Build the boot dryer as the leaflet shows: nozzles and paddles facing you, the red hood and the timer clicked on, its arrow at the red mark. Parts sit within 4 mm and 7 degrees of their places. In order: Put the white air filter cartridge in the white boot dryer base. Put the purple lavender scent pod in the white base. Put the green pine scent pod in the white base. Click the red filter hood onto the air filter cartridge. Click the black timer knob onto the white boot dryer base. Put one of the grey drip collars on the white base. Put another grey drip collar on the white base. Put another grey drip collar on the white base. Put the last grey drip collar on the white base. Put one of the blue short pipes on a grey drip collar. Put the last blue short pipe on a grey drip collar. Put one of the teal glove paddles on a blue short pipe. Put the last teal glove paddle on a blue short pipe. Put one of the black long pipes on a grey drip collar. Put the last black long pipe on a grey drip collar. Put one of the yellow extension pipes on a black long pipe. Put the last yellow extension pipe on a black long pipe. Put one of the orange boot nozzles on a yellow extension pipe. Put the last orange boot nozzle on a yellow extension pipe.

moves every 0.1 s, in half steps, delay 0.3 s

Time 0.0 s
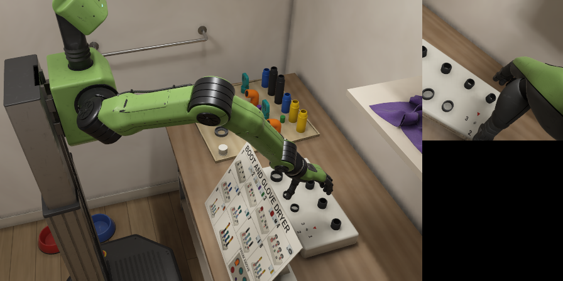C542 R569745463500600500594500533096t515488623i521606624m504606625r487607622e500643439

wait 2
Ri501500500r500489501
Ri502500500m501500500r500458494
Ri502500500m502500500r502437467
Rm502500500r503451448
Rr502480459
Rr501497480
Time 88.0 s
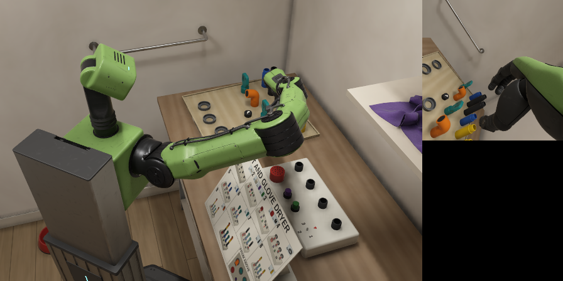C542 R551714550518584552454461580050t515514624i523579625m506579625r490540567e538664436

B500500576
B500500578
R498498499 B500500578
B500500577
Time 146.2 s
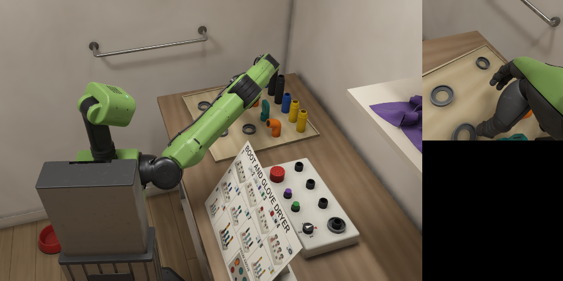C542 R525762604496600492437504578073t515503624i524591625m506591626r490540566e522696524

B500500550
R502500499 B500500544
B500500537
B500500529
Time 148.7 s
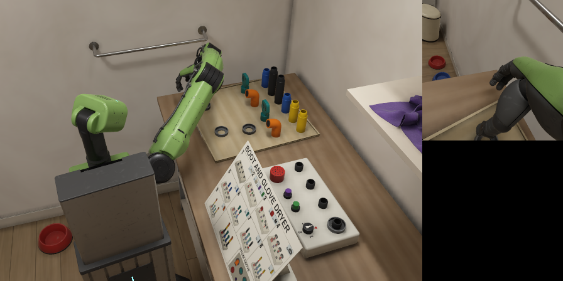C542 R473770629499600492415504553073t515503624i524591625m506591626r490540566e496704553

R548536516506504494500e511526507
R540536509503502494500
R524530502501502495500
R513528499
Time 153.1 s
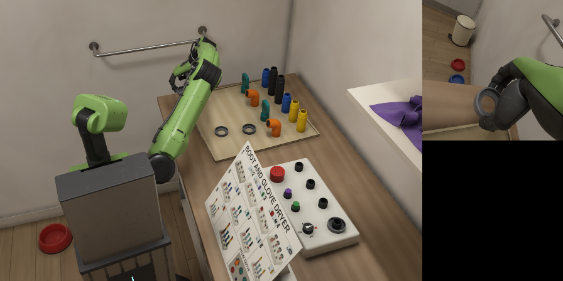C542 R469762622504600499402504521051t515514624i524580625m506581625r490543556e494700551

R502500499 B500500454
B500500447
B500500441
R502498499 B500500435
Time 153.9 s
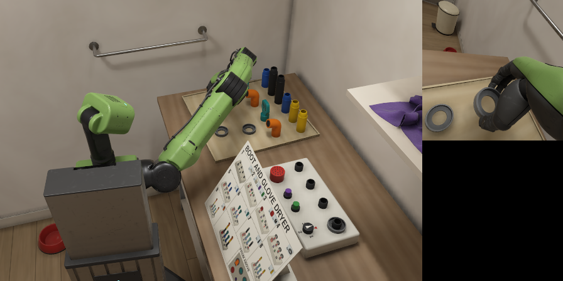C542 R511763604503600498411504546051t515514624i524580625m506581625r490543556e516700529

B500500419
R498498499500500500500 B500500418
B500500419
B500500421
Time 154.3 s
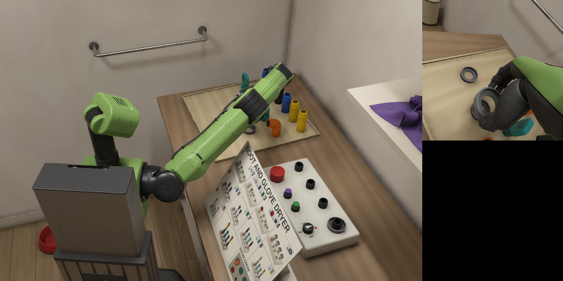C542 R543763579503600497424504565051t515514624i524580625m506581625r490543556e530700505

R499500502 B500500424
Rt499514498i500492499 B500500427
B500500432
B500500437
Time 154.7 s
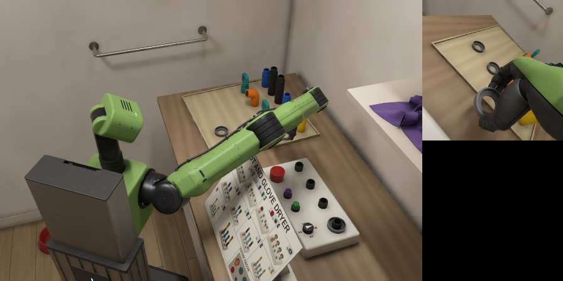C542 R569762546502600497443504582051t515514624i524580625m506581625r490543556e538700477

B500500443
Rt502515498m499492499 B500500449
R498500502 B500500457
B500500465
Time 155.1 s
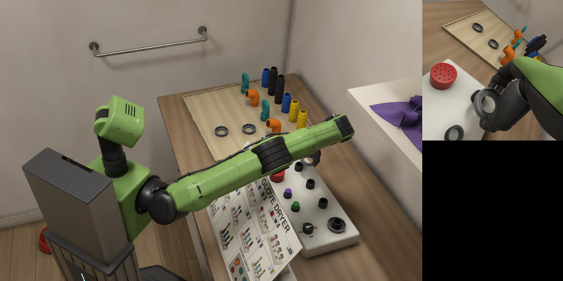C542 R584763513501600496461504592051t514514624i524580625m507581625r490543556e539700452

B500500473
B500500481
R498498504 B500500490
hold
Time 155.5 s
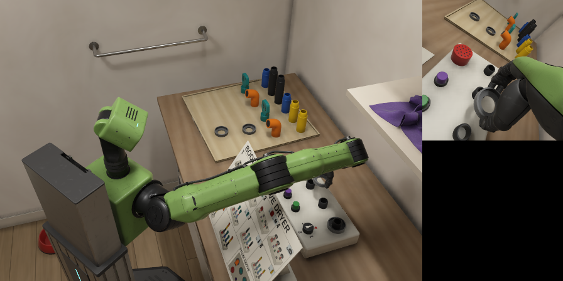C542 R589763491501600496474504597051t515514624i524580625m506580626r490543556e537700436

hold
hold
hold
R499510492500494500500
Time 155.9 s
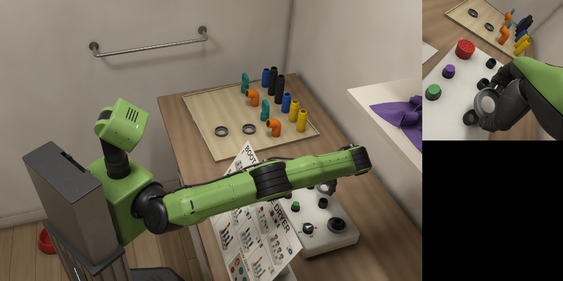C542 R590762485501600496478504598051t515514624i524580625m506580626r490543556e536700432

R501520484498486500500
R500524482498482500500
R501524484498482500500
R499524488498486500500
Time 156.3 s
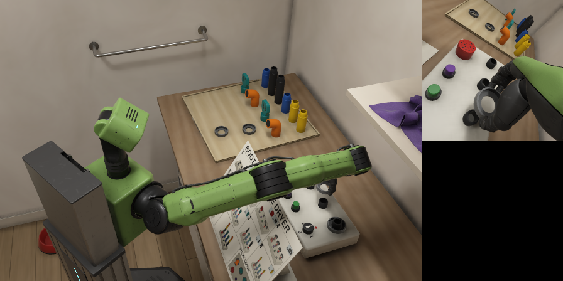C542 R590763484501600496476504597051t515514624i524580625m506580626r490543556e536700432

R497522492498492500500
R498512498498496500500
R500504500
R500500500t503515498
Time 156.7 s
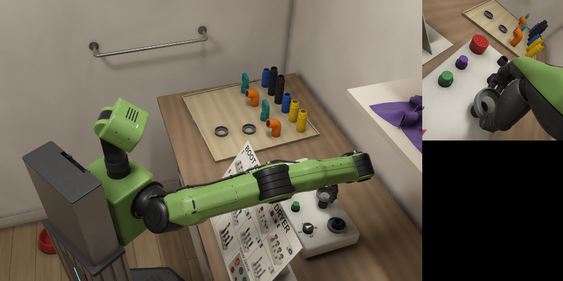C542 R590769481501600495464506593051t515514624i524580625m506580626r490543556e538703433

hold
hold
hold
hold
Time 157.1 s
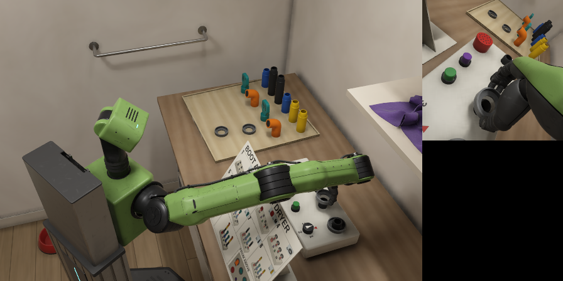C542 R590770480501600494463506593051t515514624i524580625m506580626r490543556e539704434

Rt500515498i499492500
hold
hold
R500504500504494496500
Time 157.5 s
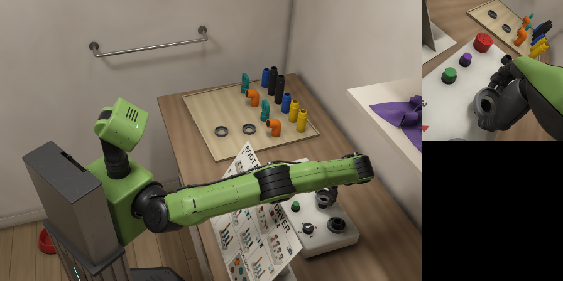C542 R590770480501600494463506593051t517513624i524580625m506580626r490543556e539704433

R498510500505488493500
R498512500
R500512500
R500512500
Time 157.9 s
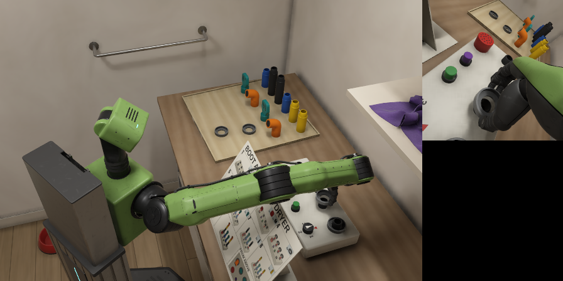C542 R590771480503600496460505591051t516513624i524580626m506580626r490543556e539704433

R500512502
R500518502500502500500t499515498m501493499
R500522500
R500524500500504500500
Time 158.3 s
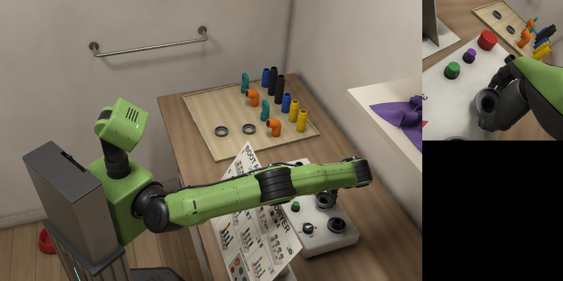C542 R590774480505600496458505591051t516513624i524580626m506580626r490543556e539705432

R500522500
R500514500500502500500
hold
hold
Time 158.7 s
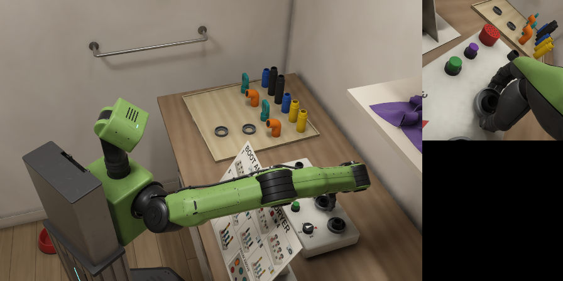C542 R590779480505600496460506592051t514514624i524580626m507580626r490543556e540706432

Rt501511499i499494499m499494499
Rt500504500i500498500m500498500
Rt500499500i500501500m500501500
Rt500498500i500502500m500502500
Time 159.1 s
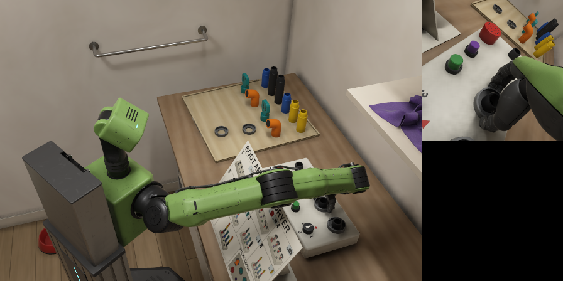C542 R590780480505600496461506592051t514514624i524580626m507580626r490543556e540707432

Rt500497500i500503500m500503500
Rt500496500i500504500m500504500
Rt500493500i500508500m500508500r500498504
Rt501495500i500506500r500497506
Ri499504500m500505499r500498508
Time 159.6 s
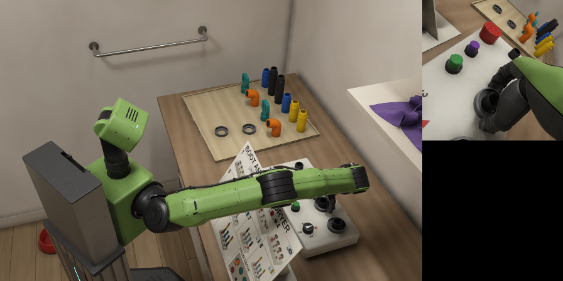C542 R590780480505600496461506592057t514510624i524582626m507583626r490543556e540707432

Rm499503499
R500496502r500500504
R500474500500496500500m500499500
R498446502500492500500
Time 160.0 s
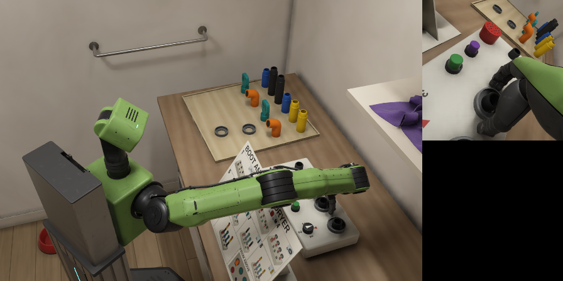C542 R590780480505600496461506592069t515505624i524589626m507590625r490540563e540707432

R487430511502492500500
R476424522506494497500t500498500i500502500m500501500
R461424534510496495500m500502500
R445426541514498495500t500498500
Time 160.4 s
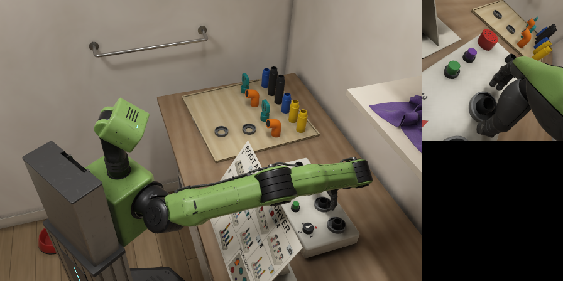C542 R590772481505600496457505590070t515505624i523589626m506590625r490540566e539705432

R433428542513496493500
R429430538513496493500
R425434535515498491500
R420436529515498491500
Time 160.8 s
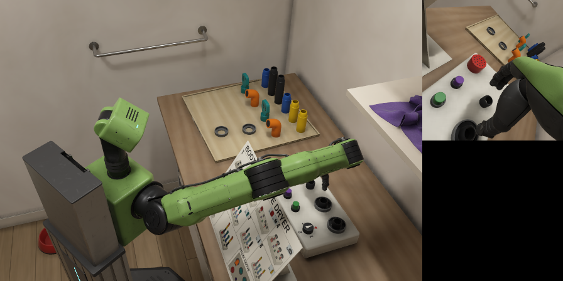C542 R580756489509600504455500589073t515503624i523591626m506591625r490540566e533696429

R418438521515498491500
R415438515515498489500
R415440509513498487500
R412442504513498487500
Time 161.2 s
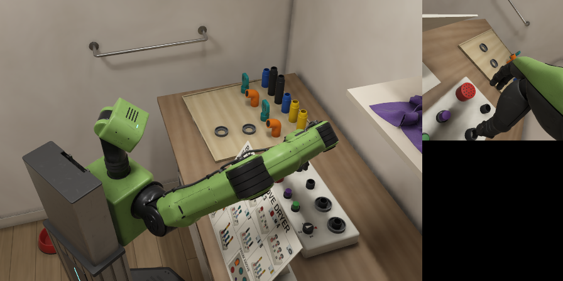C542 R564741497516598515453494588074t515503624i523591626m506591625r490540566e521685421

R413446498515498487500
R421450491513500487500
R435460490511500489500
R449470490509500491500
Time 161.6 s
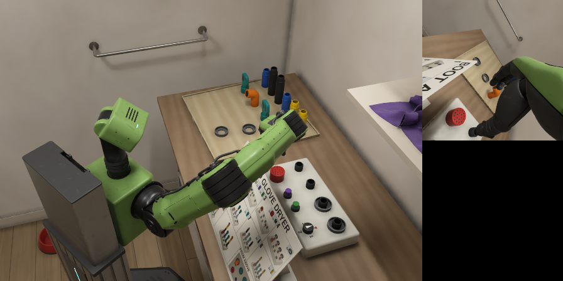C542 R545728499526593525451491587074t515503624i523591626m506591625r490540566e507679411

R471484494506500495500
hold
hold
hold
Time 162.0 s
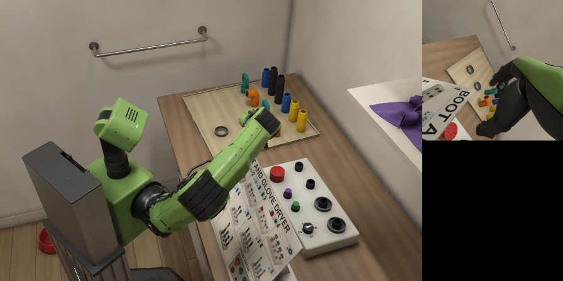C542 R532719497534588532450488586074t515503624i523591626m506591625r490540566e495677401

hold
B500500504
B500500513
B500500523
